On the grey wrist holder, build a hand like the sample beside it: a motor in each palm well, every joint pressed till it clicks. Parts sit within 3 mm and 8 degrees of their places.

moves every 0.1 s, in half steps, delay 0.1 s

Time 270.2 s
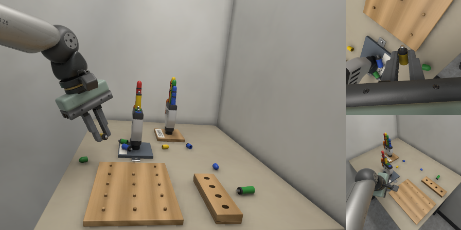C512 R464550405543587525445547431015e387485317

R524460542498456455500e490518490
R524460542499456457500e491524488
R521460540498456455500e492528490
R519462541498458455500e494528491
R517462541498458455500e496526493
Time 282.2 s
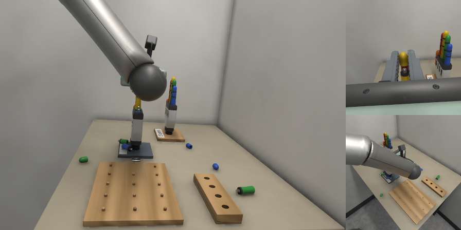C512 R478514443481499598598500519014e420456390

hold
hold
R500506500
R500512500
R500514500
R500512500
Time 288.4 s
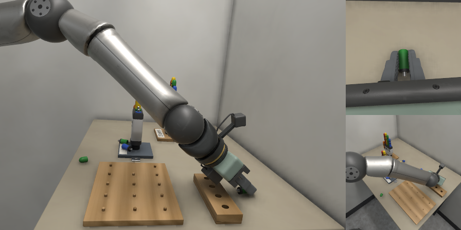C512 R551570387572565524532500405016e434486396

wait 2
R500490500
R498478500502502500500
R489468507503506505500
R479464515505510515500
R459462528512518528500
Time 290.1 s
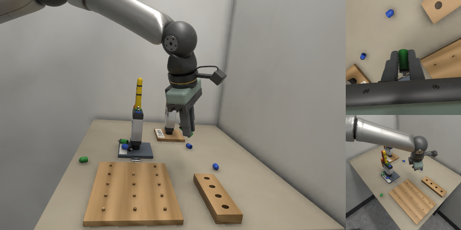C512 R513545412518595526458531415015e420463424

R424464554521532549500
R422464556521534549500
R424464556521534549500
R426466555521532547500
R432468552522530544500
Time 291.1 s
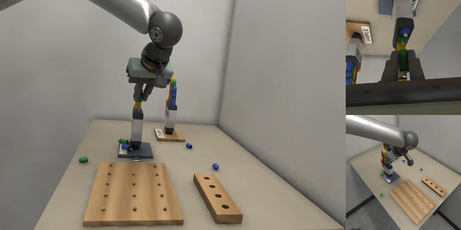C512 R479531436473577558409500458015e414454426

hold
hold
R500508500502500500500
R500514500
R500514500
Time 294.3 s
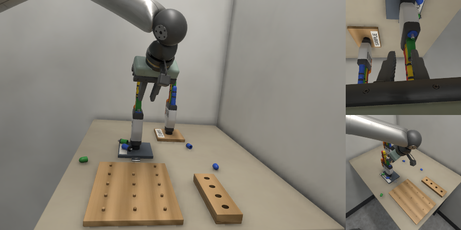C512 R487531435481580557404497471039e415456426

R567546543478548503500
R573558551478552501500
R569552544477552499500
R567554543477550499500
R567558543478548501500
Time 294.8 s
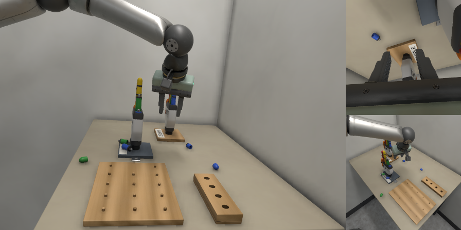C512 R504543446501590544401494514042e417465435

R564558539478548501500
R559558536480546500500
R545548529485534499500
R531538518490522500500
R516528509494512499500
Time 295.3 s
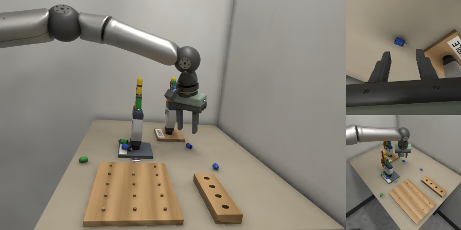C512 R519558456513596524414498551042e422484443

R505518505
R500506502
hold
R500502500
hold
R500504500
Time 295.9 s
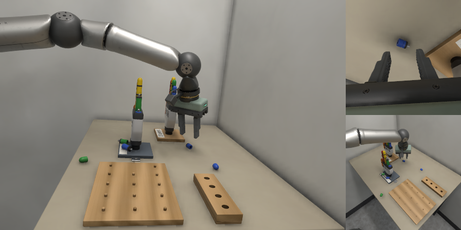C512 R520561456514597522416500554042e423488443

R502516502
R503532505
R504540507
R504538507
R503528503
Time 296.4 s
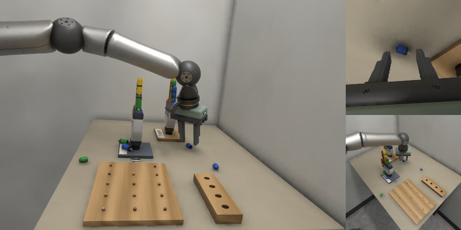C512 R521568458514597522416500554042e424492443

R502516502
R500508502
hold
hold
R502498500500500500460
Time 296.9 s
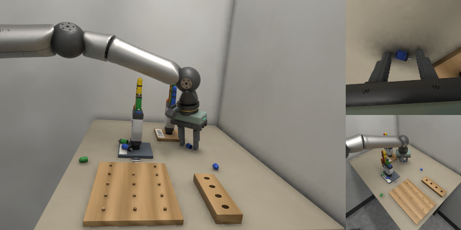C512 R521571458514597522416500554042e424495443

R502498500500500500460
R500500500500500500473
hold
hold
hold
R500490500
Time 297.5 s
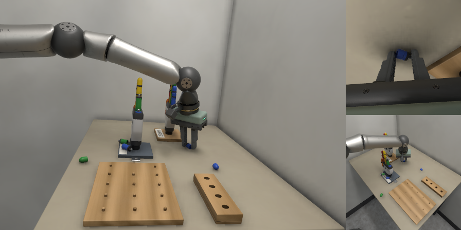C512 R521571458514597522416500554025e425495443

R500480498
R495470489500506500500
R491468477500514500500
R484472456500526500500
R475484434500540500500
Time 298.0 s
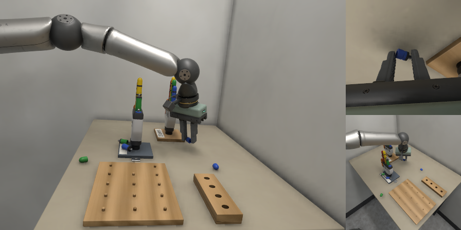C512 R519564453517596521422500563025e421487445

R470496423498546500500
R470506423498544500500
R476516440498534500500
R485520462500522500500
R494520483500512500500
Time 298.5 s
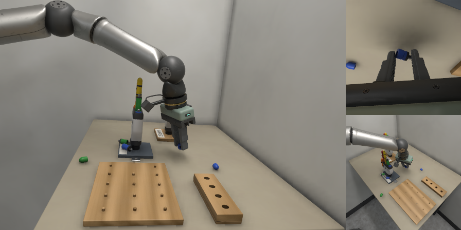C512 R512566435523596514449500586025e416480449

R497516495
R500508500
hold
hold
hold
R500508500
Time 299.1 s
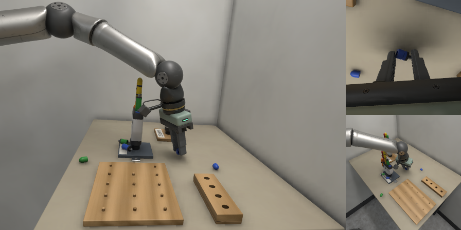C512 R512568435523596513451500587025e416481449

R500516500
R500516500
R500512500
hold
R500502500500500502512
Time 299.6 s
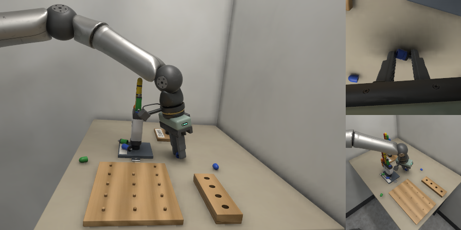C512 R512571435523596513451500587025e417483449

hold
hold
hold
hold
hold
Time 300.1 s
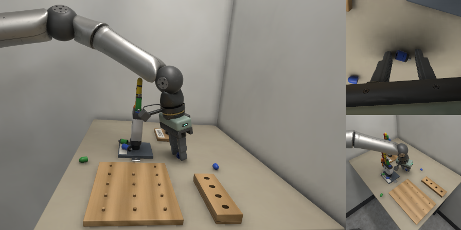C512 R512572435522597513451499587037e417483449

R498486500
R495470497
R491454496
R489446494
R487438495
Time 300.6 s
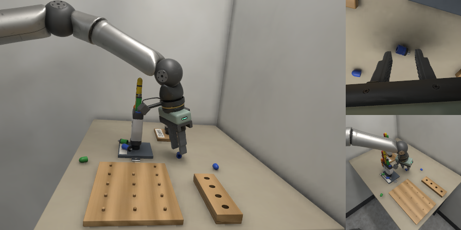C512 R511566434522597513451500587037e416479449

R484430493500500500493
R470412494
R454388496
R435366502498496498500
R425358502497490495500e408410512
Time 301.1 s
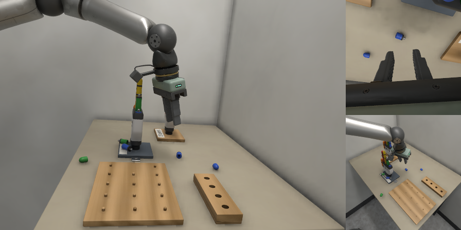C512 R502538433523596513450500587030e401458451

R427378504491476488500e401416508
R436406506485460479500e400422500
R440426507478452476500
R443438509475450479500
R449454509469448482500
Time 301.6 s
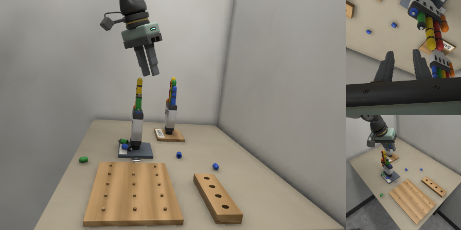C512 R485511434534593511430517569030e379441451

R453470508467448483500
R457490512466450485500
R462504513462452488500
R470520513461450488500
R474532512461450490500
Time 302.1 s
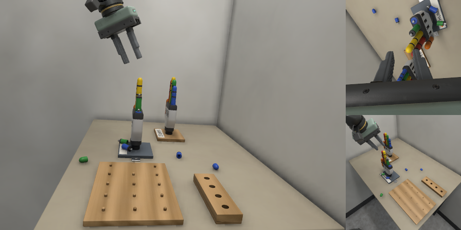C512 R472505437545589502412544518030e358432449

R478546513459452493500e476498503
R481556516460454495500e484510518
R485564514460454495500e491522533
R489572513458454495500
R491576514458456497500e506528536
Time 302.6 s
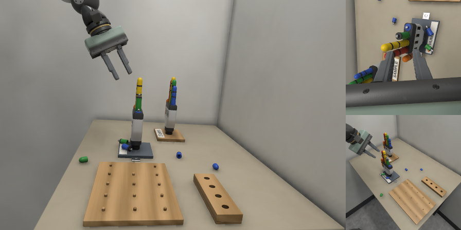C512 R466518440554584491421546460030e352433453

R493580514458456497500e512530536
R495584515458458497500
R497584515458458497500
R497584515459460499500
R499580513463464498500
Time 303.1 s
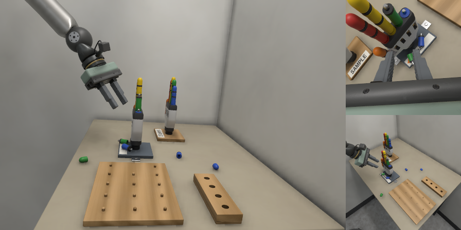C512 R464544445563576482453519414030e357445465

R502568510471470498500
R505552505479480498500
R506534501489490498500
R508518498
R505506497
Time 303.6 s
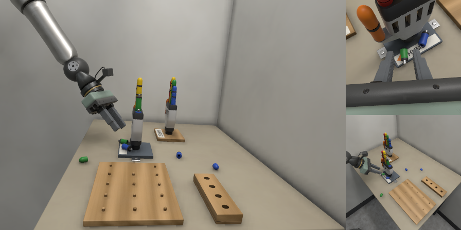C512 R465558446568570480471500404030e362453471

hold
R500500502
hold
R502502500
R509514496
R517526494
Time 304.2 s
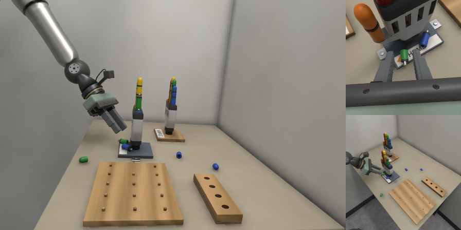C512 R466559446568571480471500404030e364453471

R521532495
R520532496
R515524495
R509514496e521502491
R504506499e513498493
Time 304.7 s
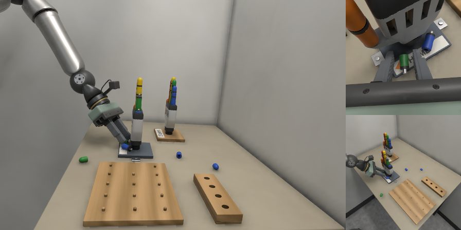C512 R471567445568570480471500404030e374458470

hold
hold
R500500500500500500470
hold
hold
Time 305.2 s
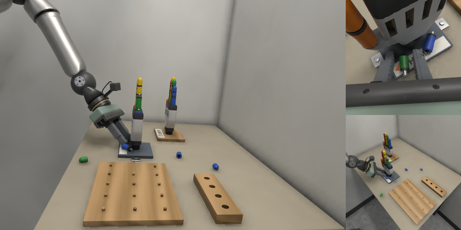C512 R472568445568570480471500404015e374458470

hold
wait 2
R496488501
R490476502
R482466510505494503500
R477464524507488505500
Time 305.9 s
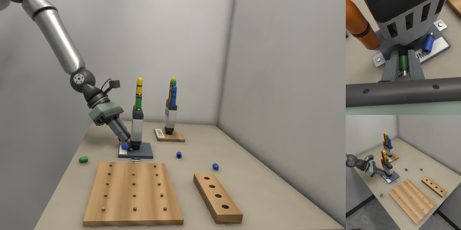C512 R470565445568571480471500404015e372456470

R474480551508484500500
R475502579505482495500
R488522574497492497500
R500532553490500500500
R505530530492502500500
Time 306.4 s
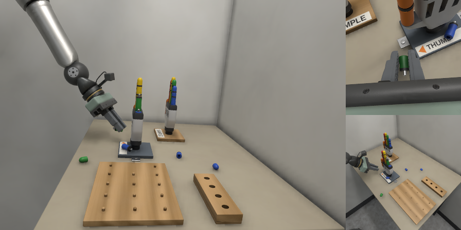C512 R465562459570571491483504402015e366451468

R502520510
R500510500
hold
hold
R500508500
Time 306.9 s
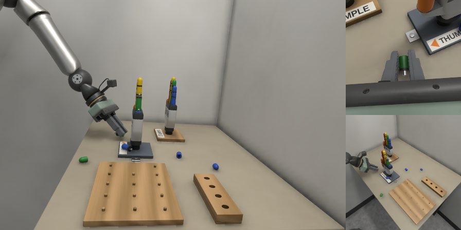C512 R465567463570571487482500402015e362460476

R500514500
R500514500
R500510500
R500506500
R500502500500500500511
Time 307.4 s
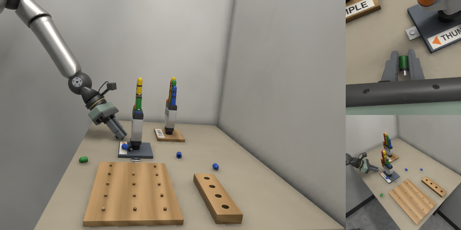C512 R465570463570571488482500402015e364461476

hold
hold
hold
hold
hold
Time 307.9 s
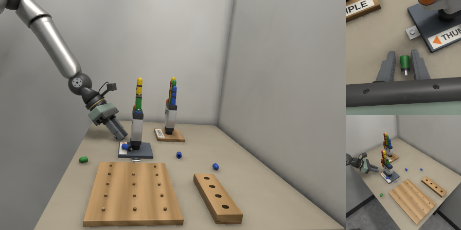C512 R465570463570571488482500402026e364461476

R500488500
R500472498
R499456496
R500446490
R496448464
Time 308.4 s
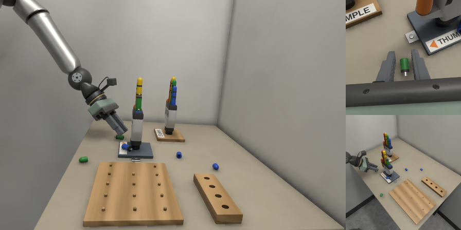C512 R465563463570571488482501402026e360456474

R495456431499500496504
R492472399499500494500
R488488382498498492500e563432406
R484494374500498490500e572444398
R478496390499500488500e565458406
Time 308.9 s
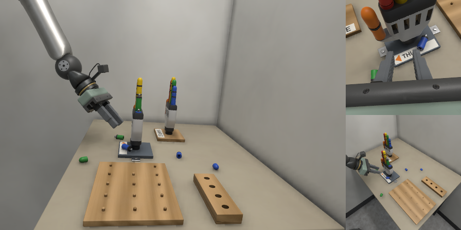C512 R463555441573567487483500402030e369441457

R471502461498500484500e528488467
R464510541496500480500e484522540
R468514595494500483500e452540580
R477514616495500489500e437544586
R482514623498500492500e435542576
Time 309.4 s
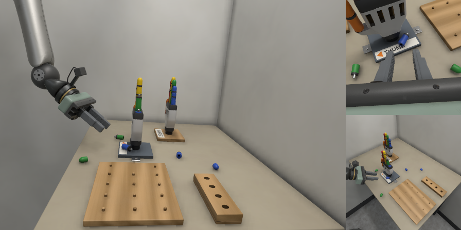C512 R455556442583555486483501401030e368442459

R486514614498500492500
R498518582
R509522549500500498500
R515520521
R513514505
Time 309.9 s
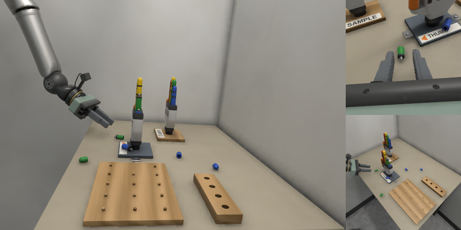C512 R453560464585550485483500401030e361451470

R508508498
hold
hold
hold
R512510497
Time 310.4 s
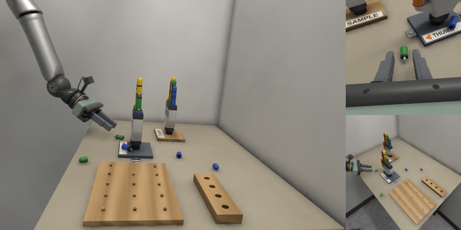C512 R455563465585550486483500401030e363453471

R526524496
R530530495
R525528494
R520518496
R512512497
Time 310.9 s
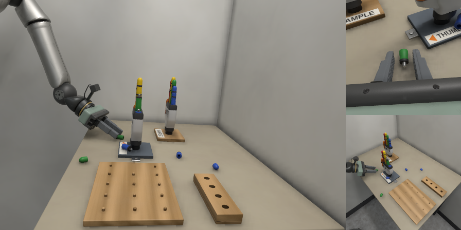C512 R461569464585550485483500401030e368459473

hold
R502502502
R500500500500500500470
R500500500
Re495502503
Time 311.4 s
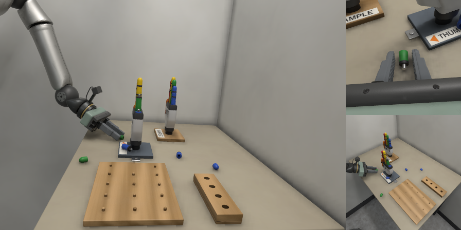C512 R463570463585550486483500401015e370460473

hold
hold
hold
R496488501
R490476500
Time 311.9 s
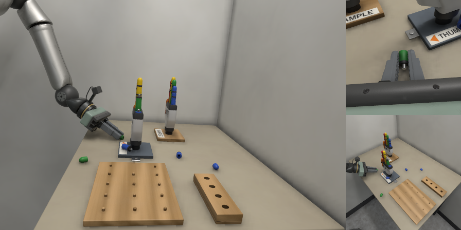C512 R462570463585550486483500401014e370461474

R487462495502504498500
R490448484502512498500
R503434460501524496500
R519426438503536493500
R525424429503546497500
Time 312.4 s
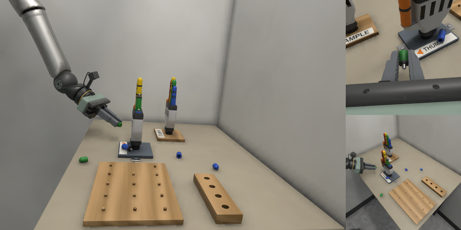C512 R462553455583548472466503406014e364450467

R527422426502552502500
R523426427502554510500
R519434430504556518500
R515440437507554523500
R513444448512552528500
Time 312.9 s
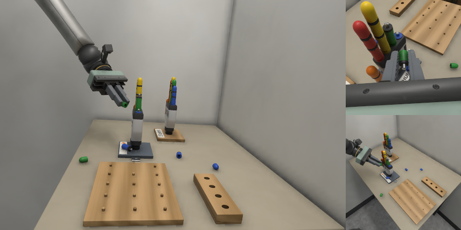C512 R468533436553557438424499435014e375438450

R509450457520548534500
R509456465527544537500
R508462474533538536500
R508466482539532536500
R508470490545526535500
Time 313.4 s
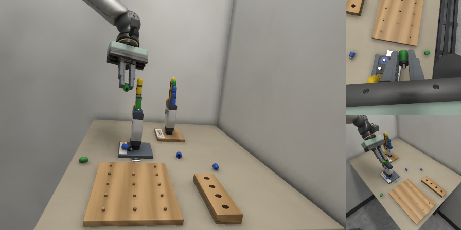C512 R471521427504584446408482466014e390436434

R510474498550522532500
R509478504555518527500
R510482508558512520500
R511484512560508513500
R512484518563504507500
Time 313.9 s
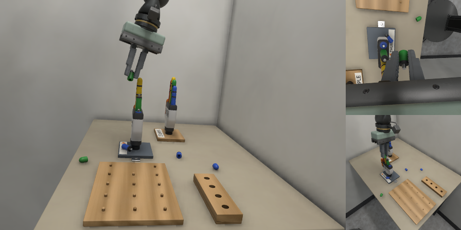C512 R473515428478597490408476468014e399437421

R511488520566502500500
R513492522562500494500e503496448
R517506523548500493500e509504467
R520524524532500495500
R514540517516500497500
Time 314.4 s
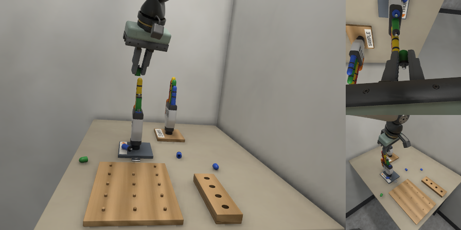C512 R478514435480588543408498461014e403438405

R506548507506500499500
R501542504
R500528502
R500514500
hold
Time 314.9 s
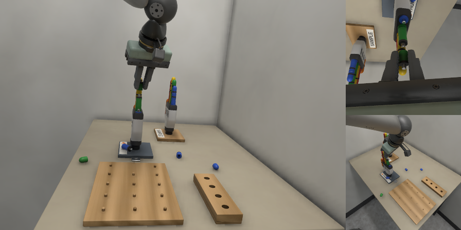C512 R479523436480587546408500461014e406440405

hold
hold
R500506498
R500514498
R500516500
R500514500
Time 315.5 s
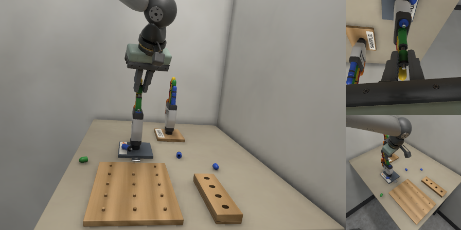C512 R479526436480587546408500461014e407441405

R500516500
R500524500
R500534500
R500542500
R500542502
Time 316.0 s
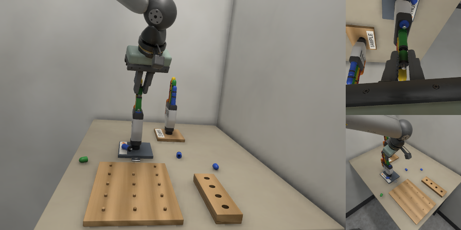C512 R479526435480586548408501461015e408441404

R499540504
hold
hold
R498512502
R500500500
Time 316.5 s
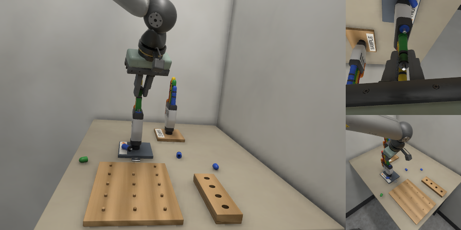C512 R479528435480586547408500461015e408442404

R500496500
hold
hold
hold
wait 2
R500494500
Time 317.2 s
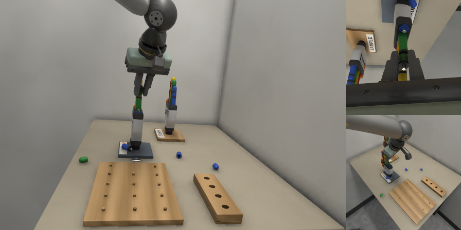C512 R479527435480587545408500461015e408441404

R500486500
R500482500
R500482500
R500488500
hold
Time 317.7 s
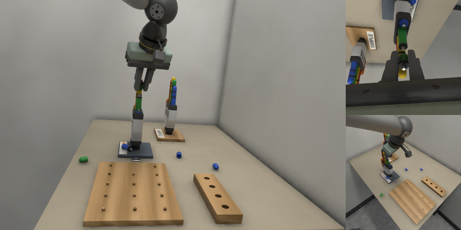C512 R479523435480587545408500461015e406440404

hold
R500498500486500493500
R500496500471500488500
R498498502466500485500
R500504502466500485500
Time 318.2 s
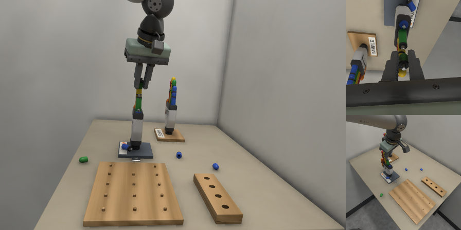C512 R479523435486593533408500461015e404438407

R498506500464500485500
R498508502466500487500e477492546
R500506502480500492500
hold
hold
